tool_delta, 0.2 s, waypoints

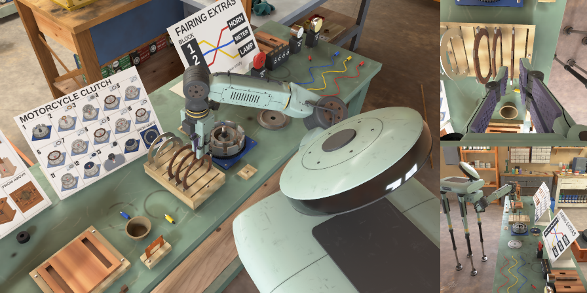R -75 828 795, -3 100 2, 76 3 -65, 17. Base. Camera 1837, -1 72 70, 100 1 0

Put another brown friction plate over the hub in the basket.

R492494512496500501500 B500500499
